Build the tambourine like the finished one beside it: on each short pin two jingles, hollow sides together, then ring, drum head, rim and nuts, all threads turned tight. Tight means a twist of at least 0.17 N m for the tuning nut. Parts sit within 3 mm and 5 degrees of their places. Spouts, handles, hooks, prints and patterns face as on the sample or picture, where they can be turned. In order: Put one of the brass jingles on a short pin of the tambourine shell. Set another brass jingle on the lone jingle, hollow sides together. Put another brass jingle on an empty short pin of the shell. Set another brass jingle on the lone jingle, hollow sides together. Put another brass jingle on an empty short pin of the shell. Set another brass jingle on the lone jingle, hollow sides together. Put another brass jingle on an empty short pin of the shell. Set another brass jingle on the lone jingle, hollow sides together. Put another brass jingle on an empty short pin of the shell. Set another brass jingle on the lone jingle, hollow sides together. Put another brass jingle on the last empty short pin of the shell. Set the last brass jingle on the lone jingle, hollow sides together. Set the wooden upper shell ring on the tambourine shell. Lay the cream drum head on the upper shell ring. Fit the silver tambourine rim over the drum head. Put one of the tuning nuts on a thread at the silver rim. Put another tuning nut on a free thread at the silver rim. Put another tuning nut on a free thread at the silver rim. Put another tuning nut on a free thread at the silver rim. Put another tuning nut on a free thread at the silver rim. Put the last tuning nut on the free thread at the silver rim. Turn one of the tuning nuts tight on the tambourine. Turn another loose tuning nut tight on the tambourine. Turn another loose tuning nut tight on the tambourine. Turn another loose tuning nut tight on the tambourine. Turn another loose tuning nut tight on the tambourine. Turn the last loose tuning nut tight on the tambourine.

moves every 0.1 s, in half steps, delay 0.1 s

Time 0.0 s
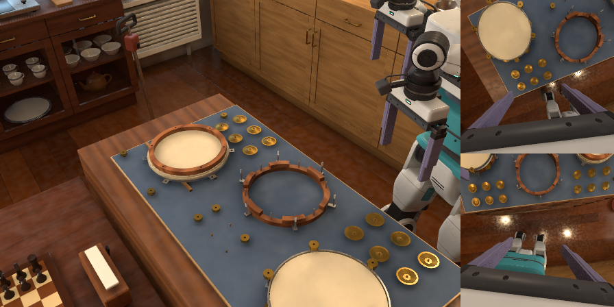C538 R603651530500600500467500594128e590598603 L590664448500600500467500594128e657610417

hold
B500500497
B500500488
B500500475
B500500463
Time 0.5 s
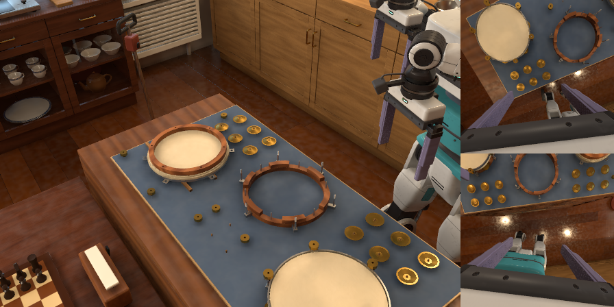C538 R602651532500600500469500595128e591598604 L588664450500600500469500595128e656610418

R500500502 L497500503 B500500452
R500500502 B500500443
B500500435
B500500430
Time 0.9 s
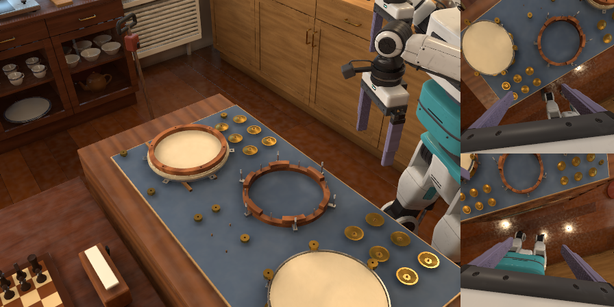C538 R602651544500600500484500599128e601598616 L575664465500600500484500599128e639610422

B500500426
B500500424
B500500423
B500500425
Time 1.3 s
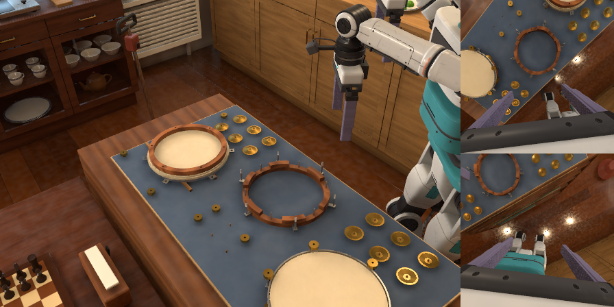C538 R605651561500600500507500600128e620598631 L561664490500600500507500600128e614610434

B500500430
B500500437
B500500445
B500500454
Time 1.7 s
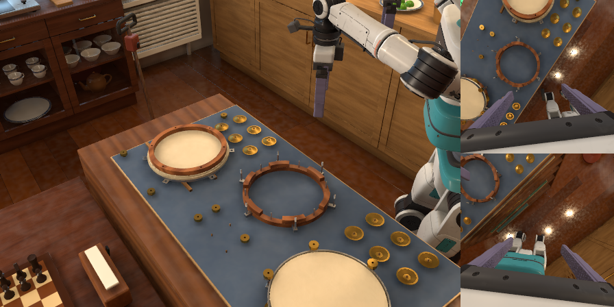C538 R611651576500600500527500596128e641598642 L553664515500600500527500596128e593610450

B500500464
L500500498 B500500476
B500500489
R498500498 L499500496 B505500498
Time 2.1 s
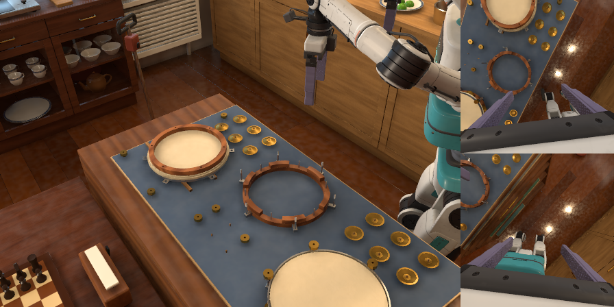C538 R615651582500600500536500593128e653598645 L552664527500600500536500593128e583610460

B516500501
B530500500
B543500500
B553500500
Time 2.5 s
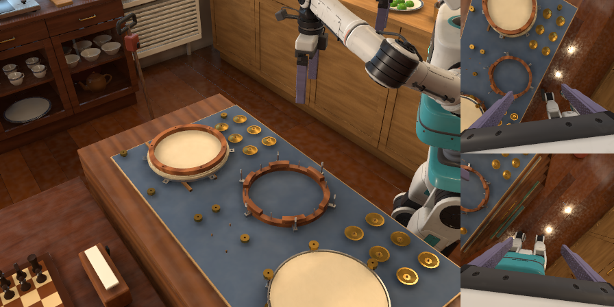C538 R607651585499600500536500593128e647598648 L544664530500600500536500593128e577610462

B559500500
B561500500
L500500502 B558500500
B552500500
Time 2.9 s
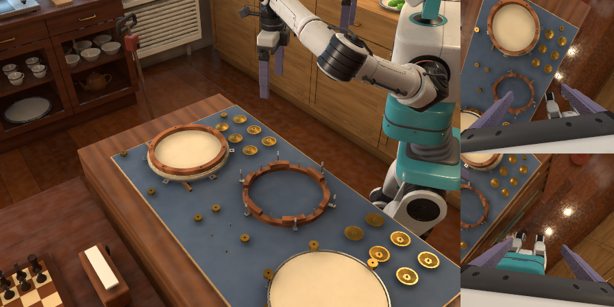C538 R583651594500600500536500593128e624598657 L519664539500600500536500593128e554610471

B543500500
B531500500
B517500500
B505500502
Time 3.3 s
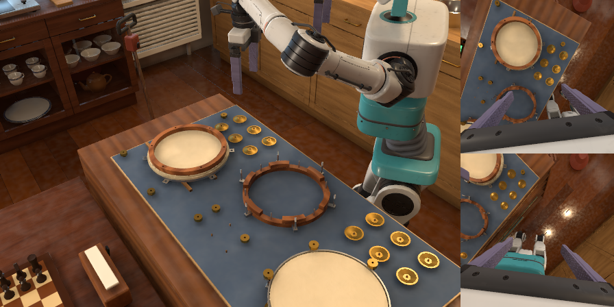C538 R566652601500600500536500593128e606598664 L503665546500600500536500593128e536610479

B499500508
B499500518
B500500529
L498502498 B501500539
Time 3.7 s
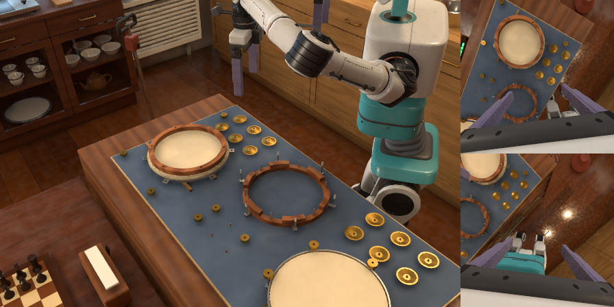C538 R566651598500600500533500594128e602598663 L504664541500600500533500594128e537610477

B501500547
B500500555
R500500498 B500500562
L500500498 B500500568
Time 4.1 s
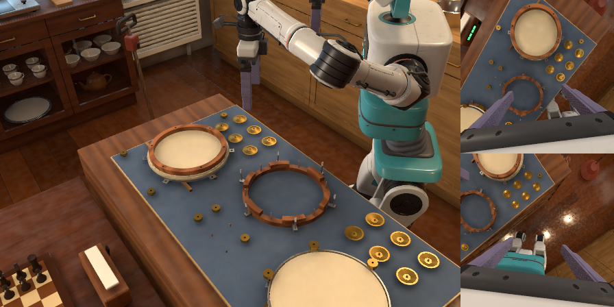C538 R560651588500600500518500598128e587598658 L508664522500600500518500598128e549610464

B500500573
B500500577
B500500579
B500500580
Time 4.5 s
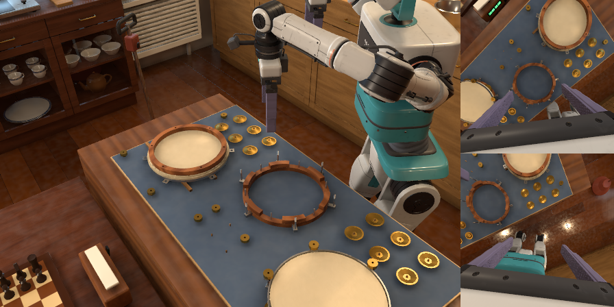C538 R555651571500600500496500600128e566598647 L519664496500600500496500600128e572610449

B500500580
B500500578
B500500575
B500500570
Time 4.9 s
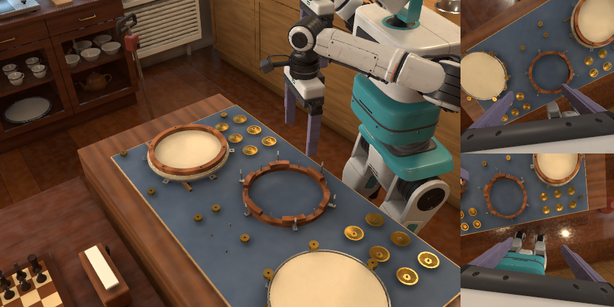C538 R554651553500600500472500596128e547598629 L537664471500600500472500596128e600610438

B500500564
B500500558
B500500550
B500500542
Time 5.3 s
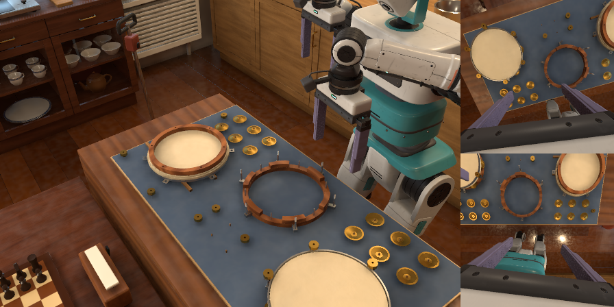C538 R556651539500600500454500589128e535598611 L555664455500600500454500589128e624610434

B500500533
L498500502 B500500523
B500500512
R498500502 L498500502
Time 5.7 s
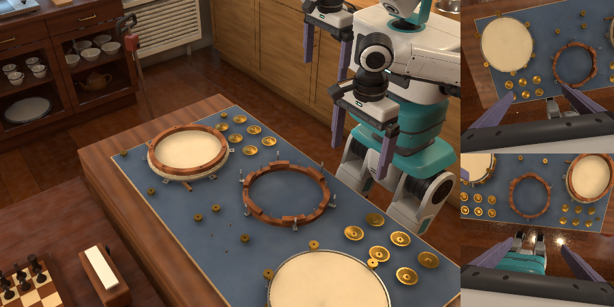C538 R558651532500600500447500585128e529598601 L565664449500600500447500585128e637610434

hold
R500500502
hold
hold
hold
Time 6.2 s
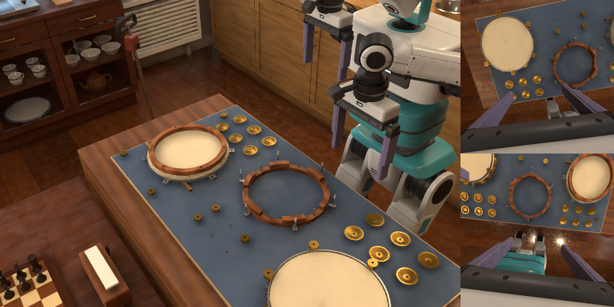C538 R558651532500600500447500584128e529598600 L565664449500600500447500584128e637610434

R488522509500504500460 L507516495500498500460
R473546520500508500460 L513536489500498500460
R461566528500512500460 L521556482500496500460
R452578532500516500500e475538546 L525566479500494500500
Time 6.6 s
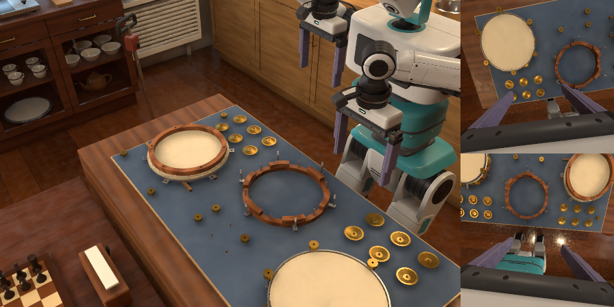C538 R554658535500600500450500587121e527600603 L567669447500600500445500584123e639612433

R451582536500516500460e477540548 L528572476500494500460
R451582536500516500476e477544546 L528572476500496500474
R451582534500516500500e480546543 L528572478500496500500
R451582534502516500500e484546542 L528572478500494500500
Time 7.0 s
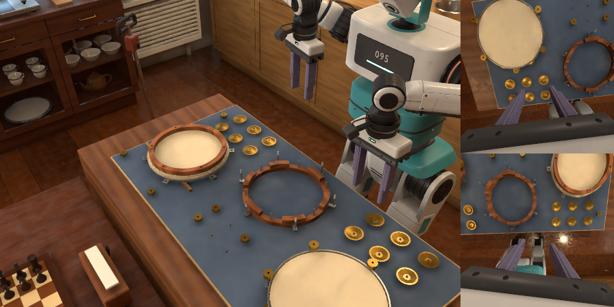C538 R544676542500600500461501592065e521609613 L573685442500600500442500582064e646619429

R451582536502516500500e488546542 L528572476500494500500
R451582536500516502500e490548543 L528572476500494500500
R449582535500516502500e493548541 L525570479500494500500
R451582534500514500500e495546538 L525570481
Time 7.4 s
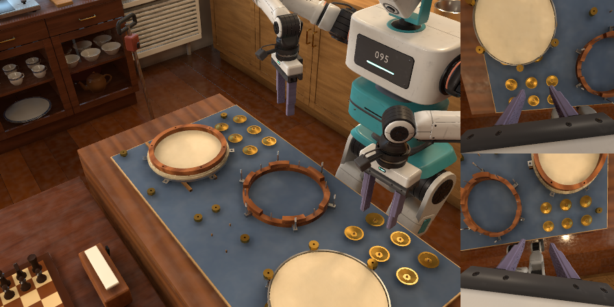C538 R533694550500600500472500596065e518620623 L579701437500600500438500579064e652627426

R456580531500514500500e497542532 L520568484500496500500
R463578526500512502500 L513562489
R473576518500508502500 L508558494
R483570512500506502500 L505552495
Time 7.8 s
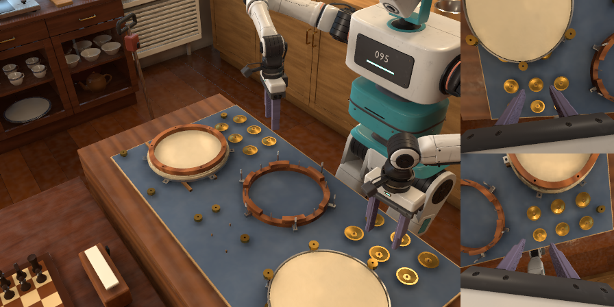C538 R524712556501600500482500598065e517630630 L582715434500600500437500577064e656633424

R491556504 L503542497
R498542502 L500530500
R500522500 L500514500
R500508500 L500504500
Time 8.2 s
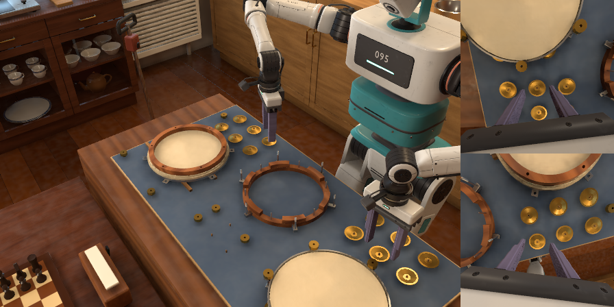C538 R522723557500600500484500599065e516635630 L583724434500600500437500577064e655636424

hold
hold
hold
L498510500
L496522499
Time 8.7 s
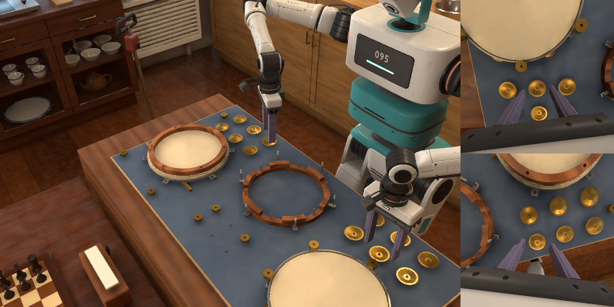C538 R522723557500600500484500599065e516636630 L583724434500600500437500577064e655636424

L496526499
L498522498
L500512500
hold
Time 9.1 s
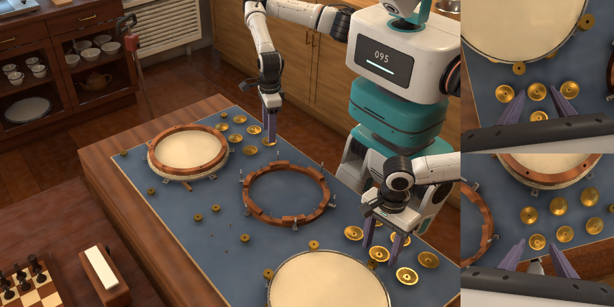C538 R522723557500600500484500599065e516636630 L582729433500600500437500577064e653638423

hold
L500500500500498500479
hold
hold
hold
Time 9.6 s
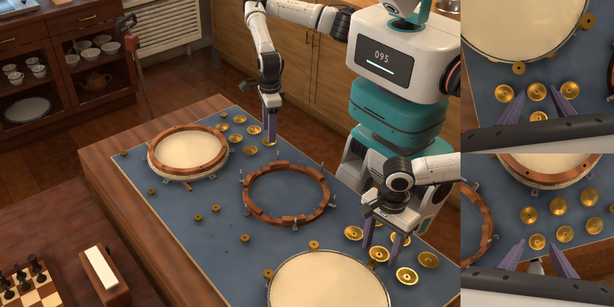C538 R522723557500600500484500599065e516636630 L582729434500600500436500577064e653638423

hold
hold
L500494500
L498472500
L493448503500502500500
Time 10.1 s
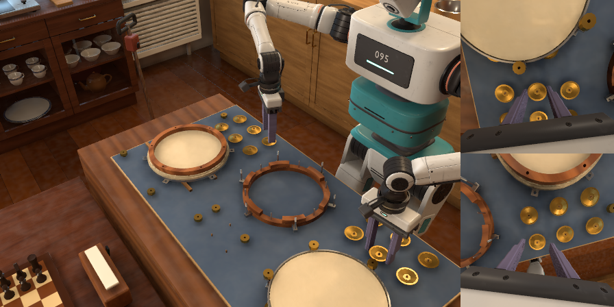C538 R522723557500600500484500599065e516636630 L582729434500600500436500577049e653638423

L474436515500508498500
L449438525500516498500
L426460536500522500500
L414484544500524500500e410478516
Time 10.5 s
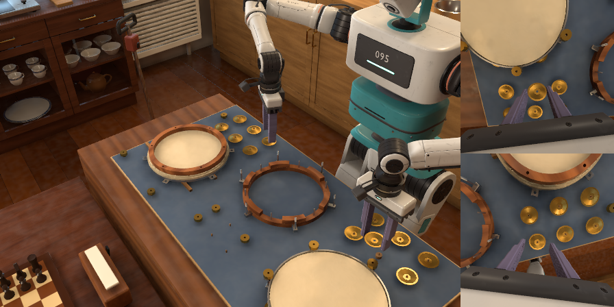C538 R522723557500600500484500599065e516636630 L577716436500600500441500581049e649633424

Re501494496 L410498545500524500500e402484523
L410500545500526502500
L409502547500526502500
L409502547500526502500
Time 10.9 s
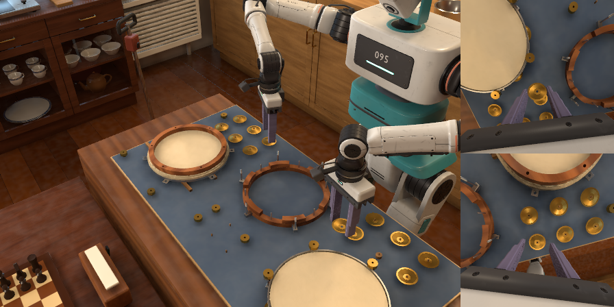C538 R522723557500600500484500599065e516635629 L557714446501600500457500590049e628630429

L410500545500526502500
L408500545500526502500
L408500545500526502500
L410502545500524502500e422512562
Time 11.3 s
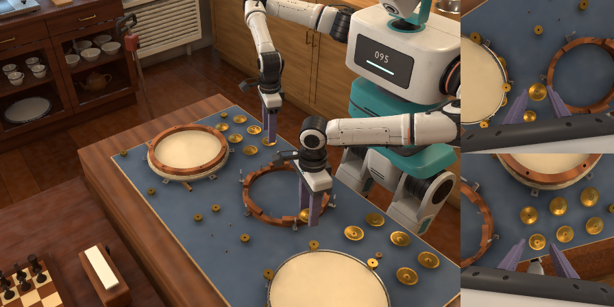C538 R522723557500600500484500599065e516635629 L538714456501600500476500597049e608633438

L416506542500524502500
L426512536500522502500
L452522522500512502500
L480530508500504502500
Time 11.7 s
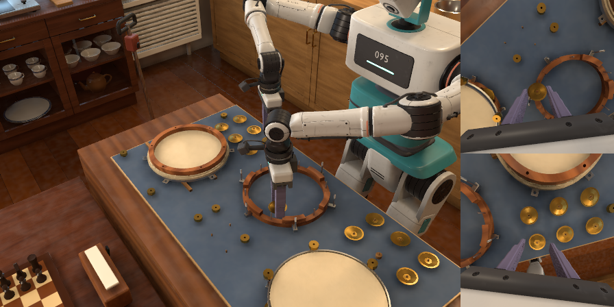C538 R522723557500600500484500599065e516635629 L519716465501600500494500600049e592637452

L496522499
hold
hold
hold
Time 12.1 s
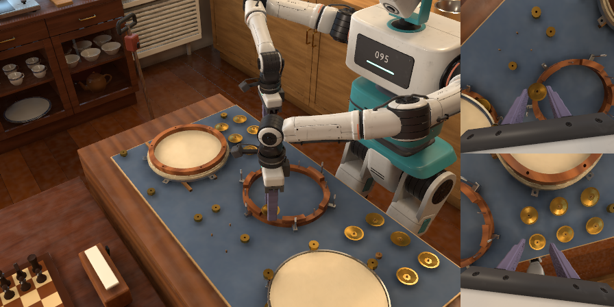C538 R522723557500600500484500599065e516635630 L517720466500600500495500600049e590640454

hold
R500510500 L502508498
R500520500 L502516498
R500524500502500498500 L502522500500502500500
R500522500 L500524500
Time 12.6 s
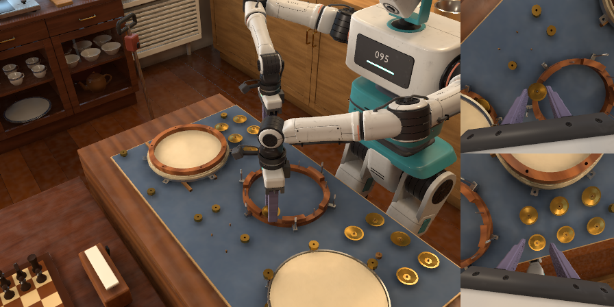C538 R522725557500600500484500599065e516636629 L517722466500600500495500600049e590641454

R500520500 L500526500
R500516500 L500526500
R500508500 L500516500
L500506500
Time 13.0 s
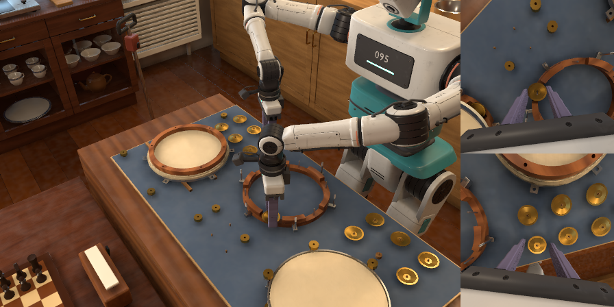C538 R522730557500600501484499599065e515638628 L517727466500600500496500600049e590644454

hold
R500500500500500500479 L500500500500500500510
L500500500500500500509
hold
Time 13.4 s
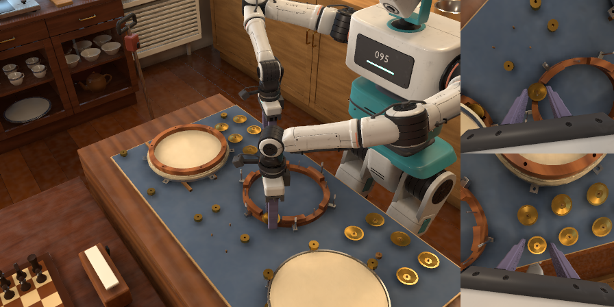C538 R522730557500600501484499599064e515638628 L517728466500600500496500600049e589644454

hold
hold
hold
R500496500 L500494500
R500474500 L500472500
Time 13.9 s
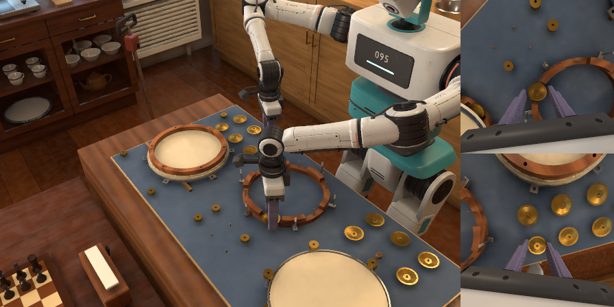C538 R522730557500600501484499599046e515638628 L517728466500600500496500600058e589644454

R499450496 L503448497500498500500
R499434477 L524440485500490500500
R498432454500502500500 L546444471500482500506
R496452427500504500500e488468434 L566466456500476500500e560462442
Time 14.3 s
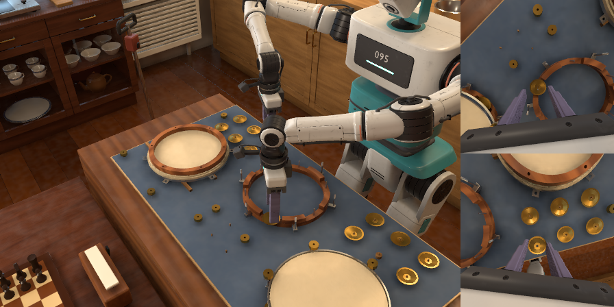C538 R522721556500600500484500599046e515634627 L519719465500600500493500600058e592639451

R494480408498504502500e483476412 L580490446500472498500e573472441
R494496400498504502500e485488402 L587502444502468498500e577482440
R494500400e491494406 L585500443502468498500
R494500402498504500500 L587500444500468498500
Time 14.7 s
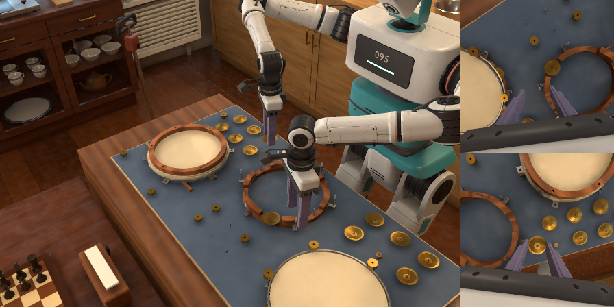C538 R521714537500600500486500599046e513629610 L535714454500600500473500596064e608632438

R494502402498504502500 L587500444500468498500
R492500402498504502500 L585500443500470498500
R492500400498504502500 L585500443500470498500
R492500402498504502500 L587502444500468498500e587496477
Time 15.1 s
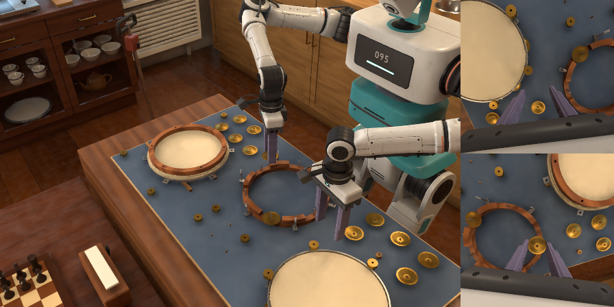C538 R520715516500600499489501599046e513630589 L554714442499600500451500587064e627631429

R494500402496504501500 L587500444498468500500e590500482
R494500402 L586498446500468498500e589510486
R492500402498504502500 L585500443500468498500e586516491
R492500400497504503500 L585500442500470498500e585516497
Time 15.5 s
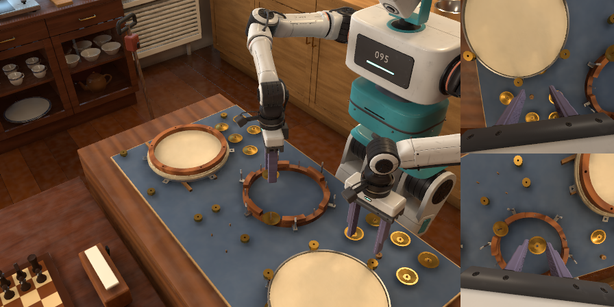C538 R519715494500600498492502600046e518634569 L573714430500600500431500573064e647632424

R492502402497504503500 L582504447500470498500
R491506414 L568514456498474500500
R490508426498502502500 L553530467498482498500
R492516447 L534536479500488498500
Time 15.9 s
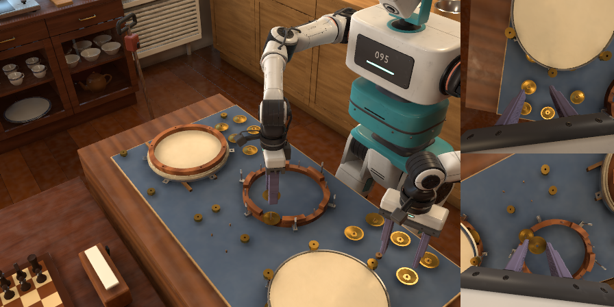C538 R518715474499600498495502600046e531640549 L590716419499600500417499556064e665637425

R494528472 L515538489
R494526490 L503528497
L500512500
hold
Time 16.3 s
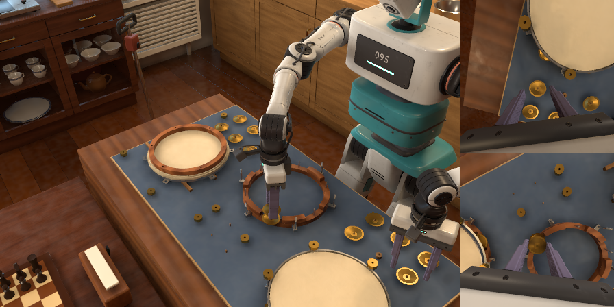C538 R517720466499600497495503600046e541647539 L595723416500600501414500551064e668640425

R500498500500502502500 L500500500
hold
hold
hold
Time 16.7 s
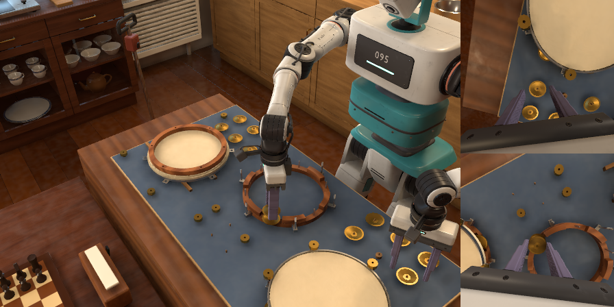C538 R517720466498600497496503600046e541647540 L595723416500600500414500551064e668640425

hold
R498508500 L500508500
R498514502 L498516502
R500518500 L498520502
R500518500 L500520500
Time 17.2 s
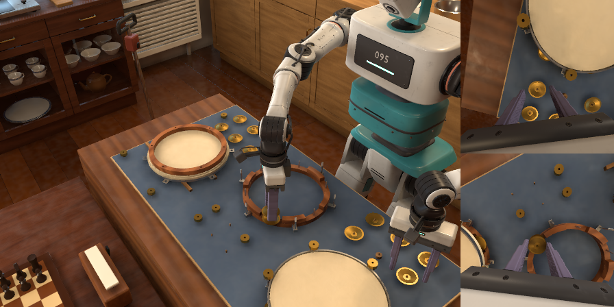C538 R517721466498600497496503600046e541648540 L594725416500600500414500551064e667641424

R500522500 L500516500
R500524500 L500512500
R500514500 L500508500
R500504500
